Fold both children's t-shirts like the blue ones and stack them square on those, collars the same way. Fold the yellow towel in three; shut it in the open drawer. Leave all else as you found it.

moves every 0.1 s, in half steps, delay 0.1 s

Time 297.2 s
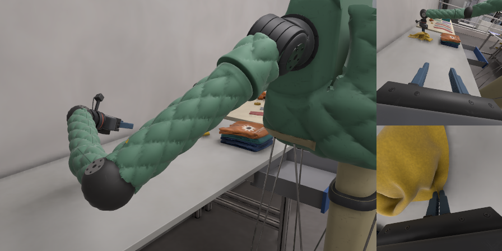C518 R517661763500600501478499598004e623577698 L440603581560534572577500436050e457586425

R497454492498498501500
R493448490
R492446489500498500500
R489440486500496500500
R488434484499496498500
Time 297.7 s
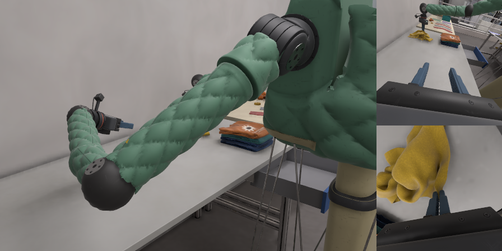C518 R515648761500600501476499597004e625573700 L440603581560534572577500436050e457586425

R486428481499496498500e479474508
R485428479
R485432479498496501500
R482434476498494501500 L502498499
R481436471500494500500
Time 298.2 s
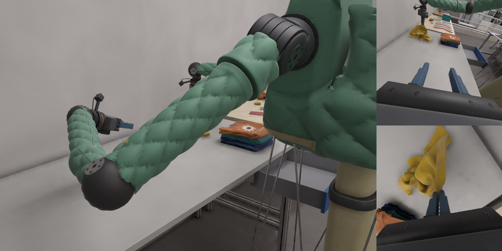C518 R510630756500600500473500596004e626567703 L440603581560534572577500436050e457586425

R479438471500494500500
R475438469500492500500
R473438463500492500500
R470440460500492500500
R469442461498492501500
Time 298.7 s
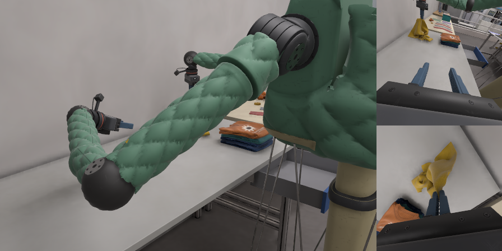C518 R504614748500600501467499594004e623562704 L440603581560534572577500436050e457586425

R467444459497492500500e456482500
R469446458500492500500
R467444455500492500500
R465444456500492500500
R465444456500492500500
